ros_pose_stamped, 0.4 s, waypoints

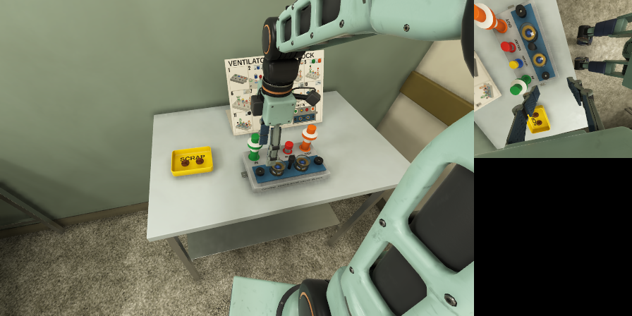R 401 113 198, 0 0 -100, -96 -29 0, 70. Base. Camera -2 145 610, 65 8 -75, 13 -99 0
pose: {position: {x: 0.4014, y: 0.1127, z: 0.1975}, orientation: {x: -0.802, y: 0.597, z: 0.000, w: 0.000}}
gripper: {position: 0.0702}
base: {forward: 0.0000, left: 0.0000, turn_left: 0.000}

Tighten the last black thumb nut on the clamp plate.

finished: true
